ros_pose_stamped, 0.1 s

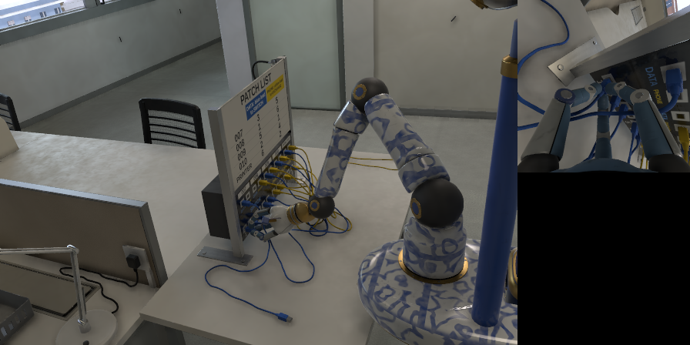R 587 -95 92, 88 -1 -47, 23 -87 44, 8, tips 0 -12 147, 10 6 147, -11 5 147. Base. Camera -11 970 938, 41 -78 -47, -91 -41 -12
pose: {position: {x: 0.5867, y: -0.0949, z: 0.0921}, orientation: {x: 0.830, y: 0.219, z: 0.495, w: 0.134}}
gripper: {position: 0.0078}
thumb: {thumb_x: 0.0000, thumb_y: -0.0122, thumb_z: 0.1470}
index: {index_x: 0.0100, index_y: 0.0058, index_z: 0.1471}
middle: {middle_x: -0.0109, middle_y: 0.0050, middle_z: 0.1468}
base: {forward: 0.0000, left: 0.0000, turn_left: 0.000}

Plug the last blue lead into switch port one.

pose: {position: {x: 0.5956, y: -0.0965, z: 0.0921}, orientation: {x: 0.828, y: 0.218, z: 0.498, w: 0.136}}
gripper: {position: 0.0000}
thumb: {thumb_x: 0.0000, thumb_y: -0.0077, thumb_z: 0.1460}
index: {index_x: 0.0090, index_y: 0.0058, index_z: 0.1471}
middle: {middle_x: -0.0061, middle_y: 0.0056, middle_z: 0.1459}
base: {forward: -0.0001, left: 0.0000, turn_left: 0.000}
